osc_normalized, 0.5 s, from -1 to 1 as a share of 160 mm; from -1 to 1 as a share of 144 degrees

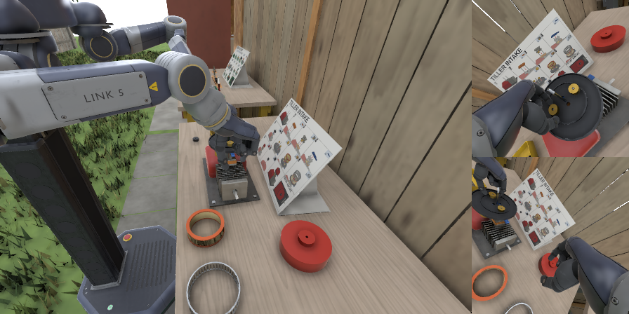R 463 -289 321, 0 0 -100, 90 43 0, 22, tips 14 21 125, 16 73 125, 7 43 74, -10 41 66, -22 39 60. L 500 46 222, 0 0 -100, -97 25 0, 16, tips 14 -26 124, 15 -69 126, 6 -44 66, -10 -41 58, -22 -41 53. Base. Camera 380 -688 606, 18 81 -56, 98 -20 1

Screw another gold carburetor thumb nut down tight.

[0.001, -0.005, -0.002, 0.000, 0.000, 0.000, 0.54, 0.000, 0.000, 0.000, 0.000, 0.000, 0.000, 0.000, 0.000, 0.000, 0.000, 0.000, 0.000, 0.000, 0.000, 0.000, 0.003, -0.002, 0.001, -0.001, -0.001, 0.406, 0.80, 0.002, -0.024, 0.000, 0.000, 0.032, -0.006, 0.000, 0.002, 0.037, 0.000, 0.002, 0.047, 0.006, 0.013, 0.044, 0.000, 0.000, 0.000]
